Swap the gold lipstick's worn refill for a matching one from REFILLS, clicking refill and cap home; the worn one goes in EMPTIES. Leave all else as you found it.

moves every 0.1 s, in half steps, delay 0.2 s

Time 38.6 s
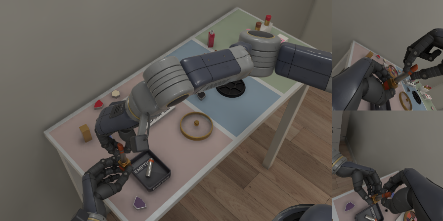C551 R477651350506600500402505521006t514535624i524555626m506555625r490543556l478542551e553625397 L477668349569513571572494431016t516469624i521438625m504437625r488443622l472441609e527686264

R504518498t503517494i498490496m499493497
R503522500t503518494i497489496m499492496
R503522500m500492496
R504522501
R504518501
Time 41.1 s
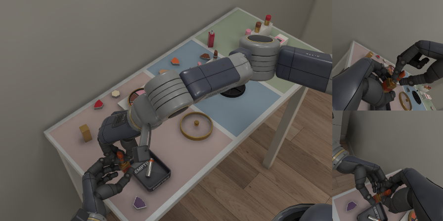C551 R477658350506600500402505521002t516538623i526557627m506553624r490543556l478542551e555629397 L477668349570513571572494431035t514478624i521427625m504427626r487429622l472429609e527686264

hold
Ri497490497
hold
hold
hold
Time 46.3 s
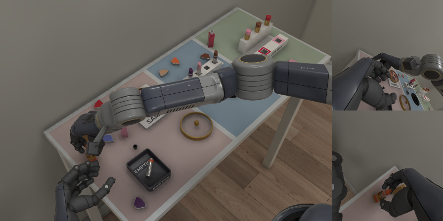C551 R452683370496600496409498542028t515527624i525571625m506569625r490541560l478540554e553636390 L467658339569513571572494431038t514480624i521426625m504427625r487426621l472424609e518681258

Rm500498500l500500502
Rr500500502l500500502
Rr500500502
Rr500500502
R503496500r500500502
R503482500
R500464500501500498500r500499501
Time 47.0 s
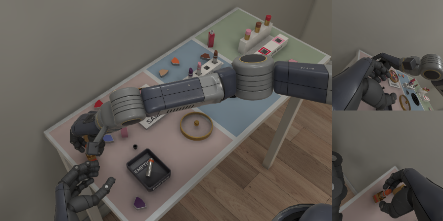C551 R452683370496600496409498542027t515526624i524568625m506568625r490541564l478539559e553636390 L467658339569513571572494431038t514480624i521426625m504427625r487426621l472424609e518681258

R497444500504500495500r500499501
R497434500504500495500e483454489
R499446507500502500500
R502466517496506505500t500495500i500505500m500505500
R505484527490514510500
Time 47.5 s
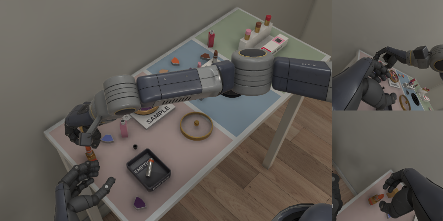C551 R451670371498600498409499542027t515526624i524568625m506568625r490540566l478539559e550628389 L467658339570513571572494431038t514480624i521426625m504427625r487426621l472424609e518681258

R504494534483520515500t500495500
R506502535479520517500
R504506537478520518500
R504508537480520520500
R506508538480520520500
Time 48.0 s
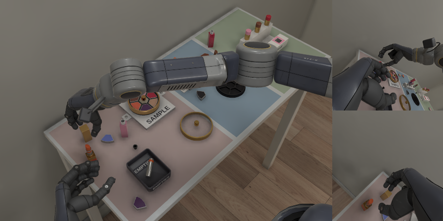C551 R451668378485598486417496555038t515520624i524573625m506573625r490540566l478539559e556633397 L467658339570513571572494431038t514480624i521426625m504427625r487426621l472424609e518681258

R506508538481520518500
R506508538481520518500
R504510537481520518500
R506512535479522517500e527528514
R507520526478522518500e528532509
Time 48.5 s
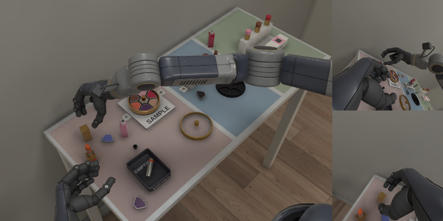C551 R451670389464589472430494572038t515520624i524573625m506573625r490540566l478539559e564643403 L467658339569513571572494431038t514480624i521426625m504427625r487426621l472424609e518681258

R509528517481520518500
R510534510483516515500
R509532507486514514500
R508518503491508508500
R504504501
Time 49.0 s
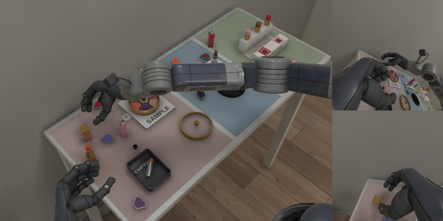C551 R452677394446576465445499584038t515520624i524573625m506573625r490540566l478539559e572653404 L467658339570513571572494431038t514480624i521426625m504427625r487426621l472424609e518681258

hold
hold
R495510491502506501500
R487524484502508501500
R480530480500506500500
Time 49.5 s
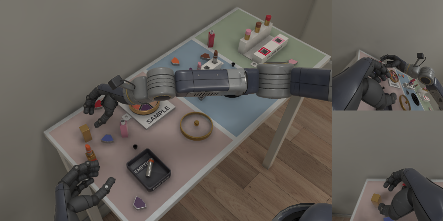C551 R451679394442574466449500586038t515520624i524573625m506573625r490540566l478539559e571654403 L467658339569513571572494431038t514480624i521426625m504427625r487426621l472424609e518681258

R478530483t500503500i500497500m500497500
R483524489t500506500i500498500m500498500r500500499
R489516494t500503500m500498500r499500500
Rt500506499i499498500m500497499r500500499
R501500498t501513497i499493499m500493498r500500497l501500498
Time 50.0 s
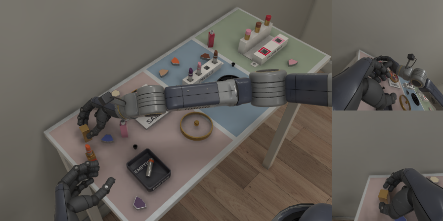C551 R446687390442574467451500587031t515524624i524571625m506571625r490540566l478539559e567655397 L467658339569513571572494431038t514480624i521426625m504427625r487426621l472424609e518681258

Rt500501500i500499500m500499500r500501500l501500500
Rt500505499i500497500m500497500r500501499l500500499
Rt499493502i501498501m500503502r500500502l500500502
Rm500502501
Ri500496500
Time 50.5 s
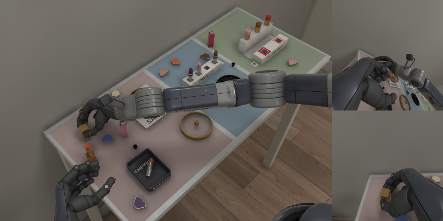C551 R445687389441574467451500587022t515530623i523566625m506567625r490541565l479539558e566655397 L467658339569513571572494431038t514480624i521426625m504427625r487426621l472424609e518681258

Rt500498500i500495500
Ri500495500
Ri500495500
Ri500495500
Ri500494500
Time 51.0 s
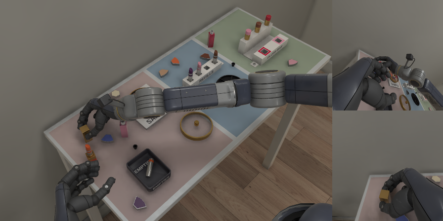C551 R445687389441574467451500587025t515525624i524560626m506569625r490540566l479539560e566655397 L467658339569513571572494431038t514480624i521426625m504427625r487426621l472424609e518681258

Rt501505499i499498499m500497499
Rt502516496i498494497m500493497r500500498l500500498
Rt503525492i498491495m500489496r500500497
Rt503524493i498487495m500490497l501500497
Ri497484494r500500497
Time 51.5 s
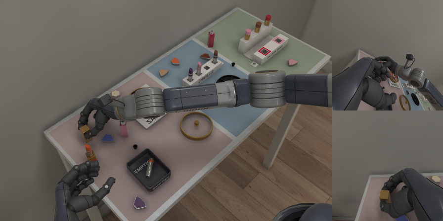C551 R445687389441574467451500587017t514529623i524560626m506564623r490540564l479539558e566655397 L467658339569513571572494431038t514480624i521426625m504427625r487426621l472424609e518681258

Rr500500497l501501497
Rm499492497r500500497
Rt504522493r500500497l500500498
R503488500r500500497l500500498
R503472500
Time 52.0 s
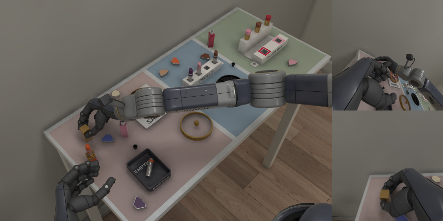C551 R445687389441574467451500587017t514529624i524559626m506562624r490540560l479540555e566655397 L467658339569513571572494431038t514480624i521426625m504427625r487426621l472424609e518681258

R503448500m500493497r500501498l500501498e492478514
R503424500e489468517
R513418493500502500500e493474515
R530430475500504500500r499501499l500501499e499486512
R542452459500506500500
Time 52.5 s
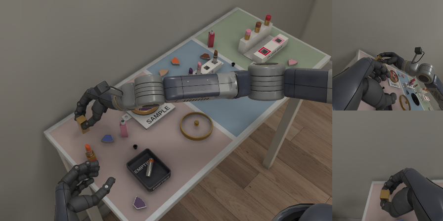C551 R446672389441574468452500588017t514529624i524559626m506562624r491541557l479541552e565649400 L467658339570513571572494431038t514480624i521426625m504427625r487426621l472424609e518681258

R550474450500508500500
R551490451500510500500r500501499l500500499
R541496461500508500500
R525498474
R511500489
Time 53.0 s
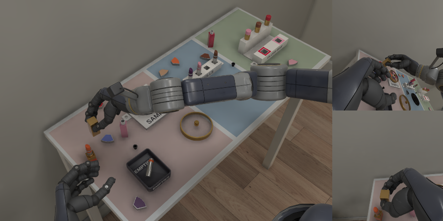C551 R458665377439574472458500591017t514529624i524559626m506562624r490542556l478542551e567653400 L467658339570513571572494431038t514480624i521426625m504427625r487426621l472424609e517681258

hold
hold
hold
R491498493498508499500e480484490
R477498484497516498500
R469498478495518496500
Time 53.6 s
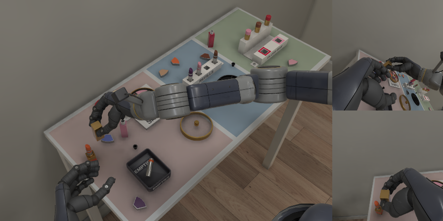C551 R459665376439574473459500591017t514529624i524559626m506562624r490542556l478542551e566652399 L467658339569513571572494431038t514480624i521426625m504427625r487426621l472424609e517681258

R469502478495520496500
R481510485
R497520495500504500500
R503526502t505522493i497484494r500501500
R502528501499500502500
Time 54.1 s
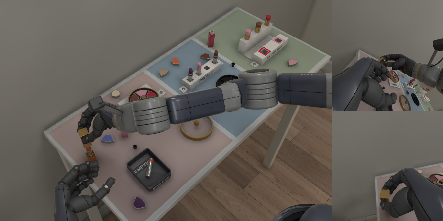C551 R451667371438575479473504596017t514529624i524559626m506562624r490542556l478542551e558649390 L467658339569513571572494431038t514480624i521426625m504427625r487426621l472424609e518681258

R503532500
R504532498
R503528500
R503522500e502502501
R503518500
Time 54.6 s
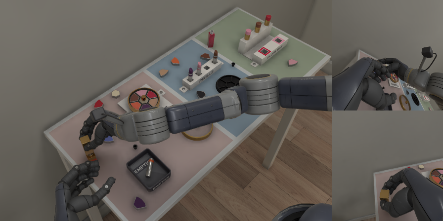C551 R451676371437575479473504596017t514529624i524559626m506562623r490543556l478542551e560653389 L467658339570513571572494431038t514480624i521426625m504427625r487426621l472424609e518681258

R504518501
R506524502
R506530502
R503522500
hold
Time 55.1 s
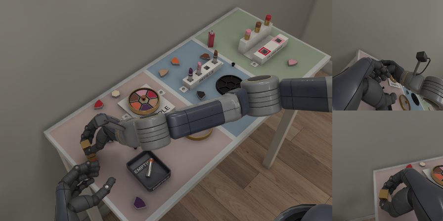C551 R451680371436574479473504596017t516529624i524559626m506562623r490543556l478542551e561654390 L467658339569513571572494431038t514480624i521426625m504427625r487426621l472424609e517681258

R503520500
Rt501523492m500495498
hold
R503514500
R503510500
R503506500t500522492
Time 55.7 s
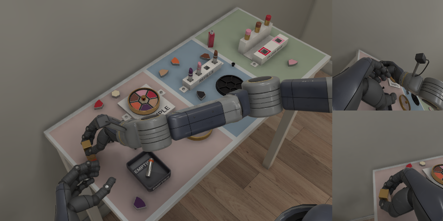C551 R452680371436574479473504596016t517529624i524559626m506562623r490543556l478542551e561654390 L467658339569513571572494431038t514480624i521426625m504427625r487426621l472424609e517681258

R503502500t500517495i497488495m500496499
R503502500t500506499i499496499m500499500
Rt501499500i500501500m500501500
Rt501498500i501502500m500502500
Rt501497500i500503500m500503500
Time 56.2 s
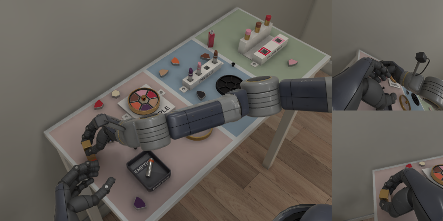C551 R451679371437575479473504596019t516527624i524560626m506562623r490543556l478542551e561653390 L467658339569513571572494431038t514480624i521426625m504427625r487426621l472424609e517681258

Rt500496500i500504500m500504500
Rt499490500i500515500m500512501r500498503l500499504
Rt499493500m500510501r500498506l500499503
Ri500509499m500506501r500500505l501498506
Rt499499500m500502501r500500503l501499503
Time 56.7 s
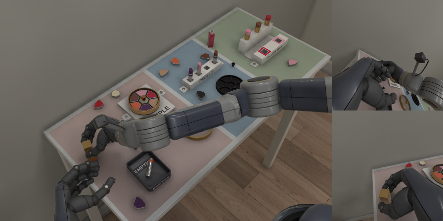C551 R451680371437575479473504596039t516519624i524573626m506573624r490541559l478541553e561654389 L467658339569513571572494431038t514480624i521426625m504427625r487426621l472424609e517681258

R504496501t499497500i499503500m500503501r500500502l500500503
R513486503t499490500i499511500m500511501r500500502l500500502
R525472507r500500502
R535458504i500507500r500500502
R542448495l501500501e510494520
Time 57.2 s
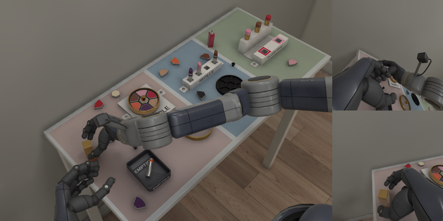C551 R454677372437575479473504596058t515511624i523584625m506583625r490541564l478540558e562654391 L467658339570513571572494431038t514480624i521426625m504427625r487426621l472424609e518681258

R546438480m500501500r500499501e502488517
R546436470r500499501
R539448473r500499501l500500501
R528462481
R515480491
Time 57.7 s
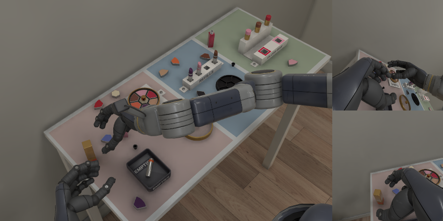C551 R465662367437575479473504596063t515508624i524586626m506586625r490540565l479539559e563652395 L467658339570513571572494431038t514480624i521426625m504427625r487426621l472424609e517681258

hold
hold
hold
hold
hold
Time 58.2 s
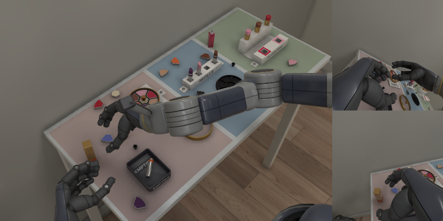C551 R467659366437575479473504596063t515508624i524586626m506586625r490540566l479539560e563652395 L467658339569513571572494431038t514480624i521426625m504427625r487426621l472424609e517681258

hold
hold
hold
hold
hold
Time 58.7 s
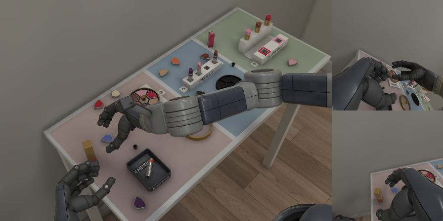C551 R467659366437575479473504596063t515508624i524586626m506586625r490540566l479539560e563652395 L467658339569513571572494431038t514480624i521426625m504427625r487426621l472424609e517681258

done
